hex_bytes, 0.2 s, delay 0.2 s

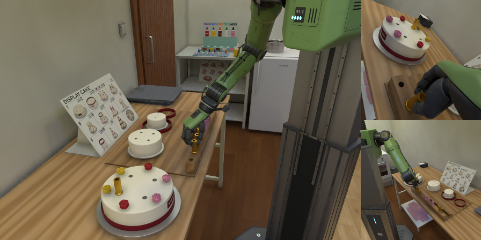R 41 570 952, 0 100 0, -93 0 -38, 15, tips 15 31 124, 24 60 125, 7 61 125, -10 40 63. Base. Camera 676, -1 44 90, 100 3 0

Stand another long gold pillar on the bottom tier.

80780D6D5800800800FF28008008008008008008008008008008007EB800800800
